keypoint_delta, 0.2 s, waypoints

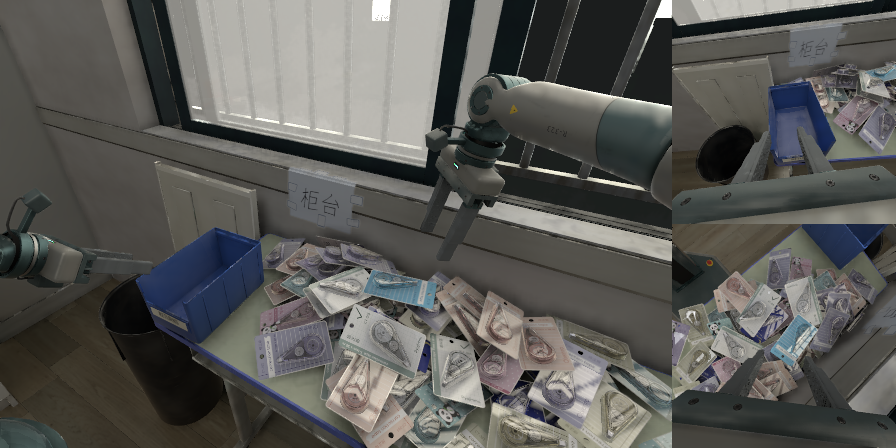R 188 370 538, -19 98 7, -16 -10 98, 72. L -389 423 531, 37 63 68, 89 -2 -46, 48. Camera 611, 0 53 85, 100 0 0

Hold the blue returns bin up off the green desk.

R481528510473497510511497512 L472543510506472520505472518
